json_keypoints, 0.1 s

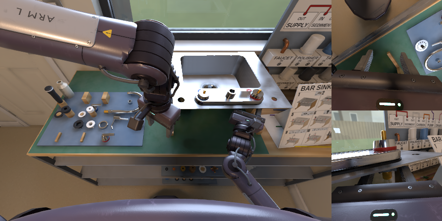R 511 -352 201, 88 -44 20, -45 -89 1, 54. L 360 18 244, 0 0 -100, 60 80 0, 63. Base. Head 0 53. Camera 128 -1 645, 60 0 -80, 0 -100 0
{"right": {"points": [405.5, -299.6, 177.1, 527.3, -318.9, 200.5, 494.3, -385.1, 200.9]}, "left": {"points": [359.6, 18.0, 364.0, 384.8, 51.2, 244.0, 335.2, -15.3, 243.9]}, "base": [0.0, 0.0, 0.000], "head": [0.001, 0.925]}

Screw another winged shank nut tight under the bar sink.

{"right": {"points": [412.1, -286.8, 177.2, 530.4, -321.8, 200.5, 489.0, -383.1, 200.9]}, "left": {"points": [359.3, 18.1, 364.1, 384.5, 51.2, 244.1, 335.0, -15.4, 244.0]}, "base": [0.0, -0.1, 0.000]}
